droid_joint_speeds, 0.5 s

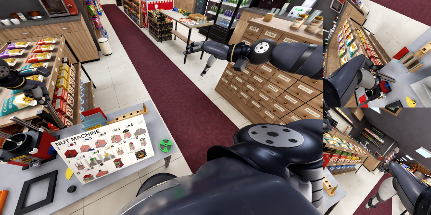R joints 53 113 -54 126 139 -14 -39, 459 -371 476, 52 24 -82, 75 34 57, 96, tips 15 -15 122, 21 108 123, 4 108 124, -13 109 121, -28 107 101. L joints 90 46 -82 85 66 -83 32, 628 288 367, -19 21 -96, -98 4 20, 3, tips 15 -34 124, 16 -58 125, 7 -45 63, -10 -42 56, -22 -42 51. Torso joints 792. Base. Head -27 52. Camera 117 -34 737, 55 -28 -79, -45 -89 0

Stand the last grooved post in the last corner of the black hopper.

[-0.01, 0.01, 0.03, 0.00, 0.00, -0.01, 0.02, 0.00, 0.000, 0.000, 0.000, 0.000, 0.000, 0.000, 0.000, 0.000, 0.000, 0.000, 0.000, 0.000, 0.000, 0.000, 0.000, 0.07, 0.33, -0.04, -0.26, 0.11, 0.08, -0.62, 1.00, 0.000, 0.000, 0.000, 0.000, 0.000, 0.000, 0.000, 0.000, 0.000, 0.000, 0.000, 0.000, 0.000, 0.000, 0.000, -0.007, 0.000, 0.000, 0.000, 0.00, 0.00]
